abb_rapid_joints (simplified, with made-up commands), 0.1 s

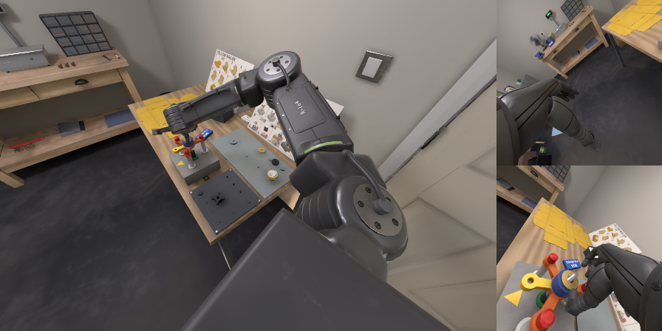R joints 106 42 -124 93 49 -66 103, 640 -290 172, 18 -8 -98, 80 -57 19, 29, tips 12 10 91, 13 68 92, 5 36 62, -8 34 55, -18 33 50. L joints 136 54 -119 118 84 -68 64, 501 202 342, 0 0 -100, -100 0 0, 81, tips 13 10 103, 18 -89 104, 3 -90 105, -11 -90 102, -24 -88 86. Torso joints 734. Base. Head -48 49. Camera 107 -58 593, 44 -49 -75, -74 -67 0
T_ROB_R: MoveAbsJ [106.1,42.4,-124.2,92.7,48.7,-65.5,103.5], v10, fine, tool0;
T_ROB_R: g_MoveTo 29.3;
T_ROB_R: Set_thumb [12.3,10.0,91.1];
T_ROB_R: Set_index [12.9,67.7,91.8];
T_ROB_R: Set_middle [5.3,36.3,62.1];
T_ROB_R: Set_ring [-8.1,34.0,55.0];
T_ROB_R: Set_little [-18.0,33.0,50.0];
T_ROB_L: MoveAbsJ [136.4,54.0,-119.4,118.2,84.3,-68.2,64.0], v10, fine, tool0;
T_ROB_L: g_MoveTo 80.6;
T_ROB_L: Set_thumb [12.6,10.3,103.3];
T_ROB_L: Set_index [17.7,-89.0,104.3];
T_ROB_L: Set_middle [3.3,-89.5,105.2];
T_ROB_L: Set_ring [-10.5,-90.1,102.1];
T_ROB_L: Set_little [-23.7,-87.9,85.7];
Set_torso [733.7];
Set_base [0.0,0.0,0.0];
Set_head [-48.0,48.5];

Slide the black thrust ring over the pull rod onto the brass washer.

T_ROB_R: MoveAbsJ [106.8,42.6,-123.7,92.8,49.6,-66.0,102.6], v80, fine, tool0;
T_ROB_R: g_MoveTo 30.0;
T_ROB_R: Set_thumb [12.3,10.1,91.1];
T_ROB_R: Set_index [12.8,67.9,91.8];
T_ROB_R: Set_middle [5.3,36.4,61.8];
T_ROB_R: Set_ring [-8.1,33.4,54.4];
T_ROB_R: Set_little [-17.3,33.0,49.1];
T_ROB_L: MoveAbsJ [136.3,54.0,-119.4,118.2,84.3,-68.2,64.0], v10, fine, tool0;
Set_base [-0.1,0.0,0.0];
